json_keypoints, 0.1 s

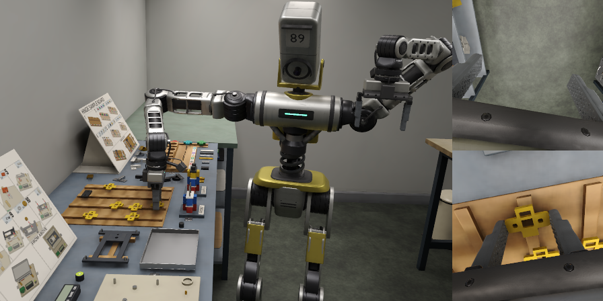R 321 -422 26, 0 0 -100, 97 26 0, 54. L 326 238 351, 0 0 -100, 0 100 0, 110. Base. Camera 1494 40 595, -94 -19 -29, -21 98 4
{"right": {"points": [321.1, -422.1, 145.6, 285.8, -431.8, 25.5, 357.1, -412.6, 25.6]}, "left": {"points": [326.1, 237.9, 471.2, 326.1, 302.9, 351.2, 326.1, 172.9, 351.2]}, "base": [0.0, 0.0, 0.000]}

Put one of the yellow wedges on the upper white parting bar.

{"right": {"points": [320.6, -418.0, 175.6, 290.2, -426.4, 55.5, 351.9, -409.9, 55.7]}, "left": {"points": [325.9, 238.1, 471.3, 325.9, 303.0, 351.3, 325.9, 173.0, 351.3]}}
